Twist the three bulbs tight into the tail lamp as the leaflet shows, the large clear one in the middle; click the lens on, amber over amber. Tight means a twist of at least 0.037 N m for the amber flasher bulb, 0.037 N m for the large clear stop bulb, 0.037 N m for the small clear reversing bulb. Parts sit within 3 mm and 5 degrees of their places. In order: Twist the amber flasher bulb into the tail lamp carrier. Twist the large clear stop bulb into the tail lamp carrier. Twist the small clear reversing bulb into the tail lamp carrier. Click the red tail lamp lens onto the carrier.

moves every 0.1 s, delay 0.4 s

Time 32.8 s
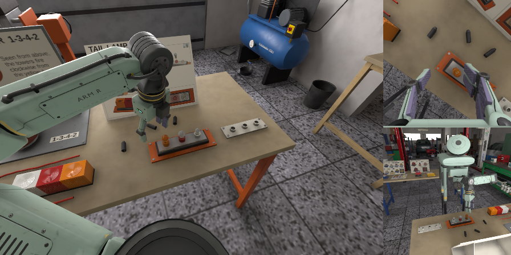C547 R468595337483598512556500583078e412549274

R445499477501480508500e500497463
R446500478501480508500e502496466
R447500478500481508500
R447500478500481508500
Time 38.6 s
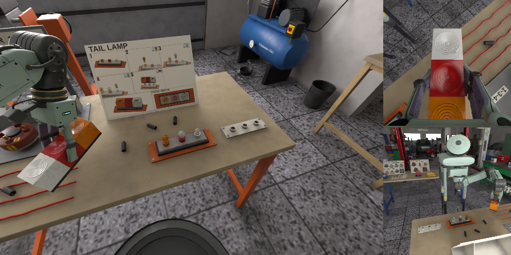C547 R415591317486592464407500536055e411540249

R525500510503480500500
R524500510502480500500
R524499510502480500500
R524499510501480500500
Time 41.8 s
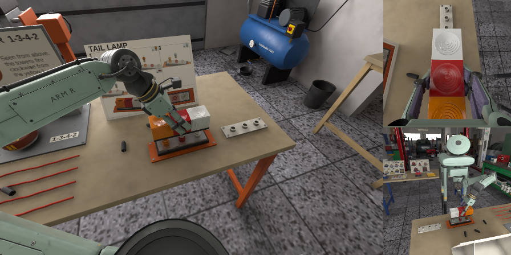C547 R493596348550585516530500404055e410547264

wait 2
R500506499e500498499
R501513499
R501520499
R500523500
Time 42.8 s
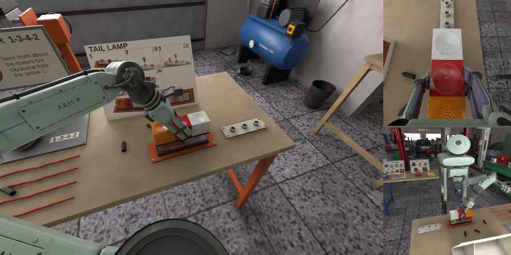C547 R493603347550585516530500405055e410548264

R499511500
R499510499
R499510499e501499501
R499513500
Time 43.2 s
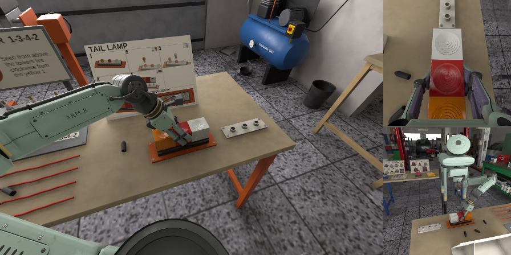C547 R493611347550585516530500405055e409551265

R499513500
hold
R499509499
R499504499
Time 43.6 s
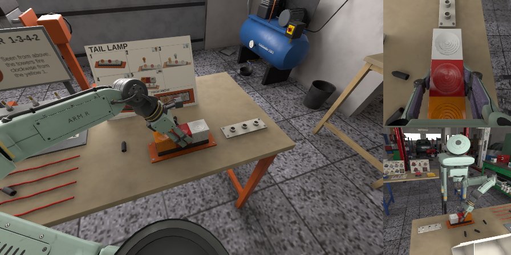C547 R493612348550585516530500405055e409553266

R499501499
R499498499
R499497500
hold
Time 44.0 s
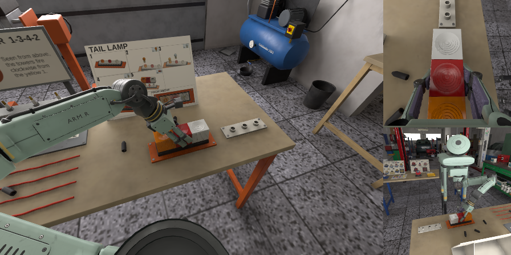C547 R493612348551585516530500405055e409553265

hold
R499498499499500502527
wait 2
R500500500
R500500500500500500500
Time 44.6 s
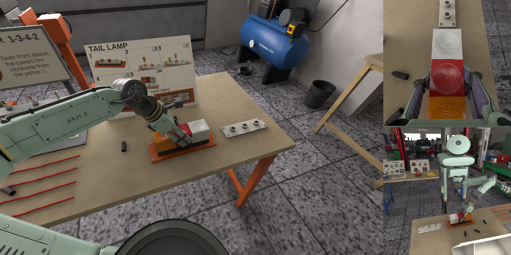C547 R493612347551585516530500405055e409552265

R500500500
hold
hold
R498497500
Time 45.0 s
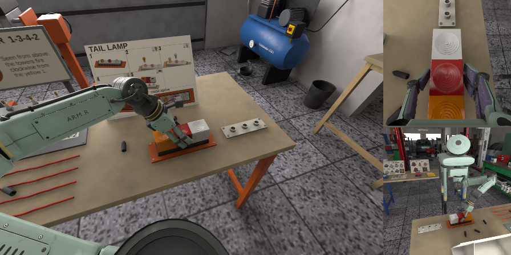C547 R493612347549585516530500405077e409551265

R496490499
R491478497
R485464495e501490484
R481455493e502487481
R481452493e502487483
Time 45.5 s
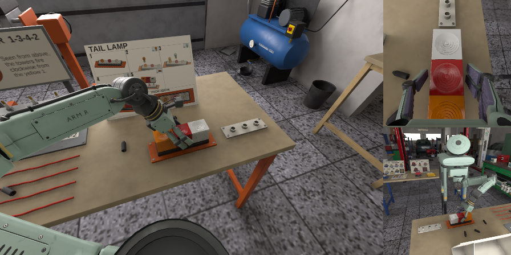C547 R493611347550585516530500405083e409551265

R483458494e500496489
R488471496e498505496
R493485498e497511502
hold
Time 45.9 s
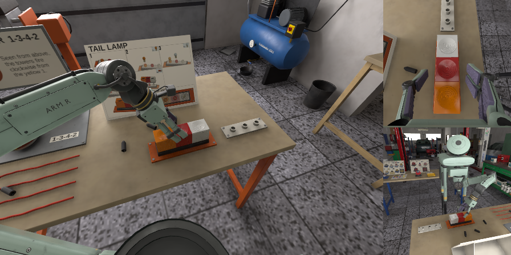C547 R487598346549585516530501405083e409548259

R500499500
R500500500
hold
hold
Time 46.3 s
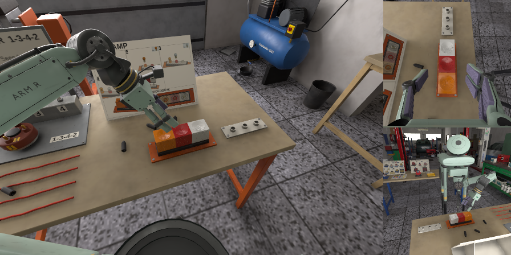C547 R482585344550585516530500405083e409548256

hold
hold
hold
hold
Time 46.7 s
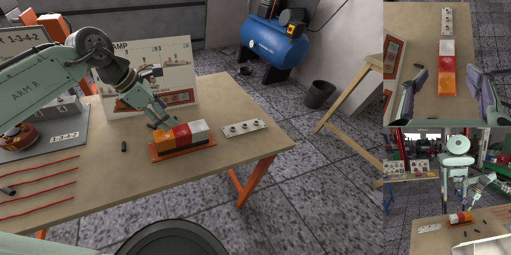C547 R482585344550585516530500405083e408549256

hold
hold
hold
hold
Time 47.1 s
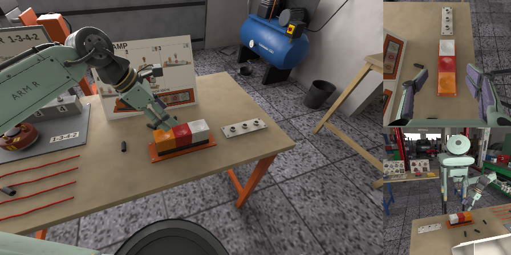C547 R482585344550585516530500405083e408549256

hold
hold
hold
hold
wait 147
done
